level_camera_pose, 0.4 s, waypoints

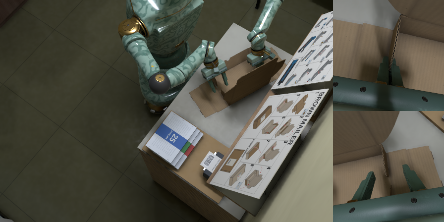R 176 1642 749, 33 78 -54, -86 1 -51, 60. L 394 1707 860, 22 90 -39, -88 0 -48, 3. Base. Camera 1725, -5 93 36, 100 5 0
R544910437533578446414501449060 L598927465522590461412500452003 B500500500

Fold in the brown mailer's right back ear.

R542921440533575442414500450055 L598929465521590462412500452003
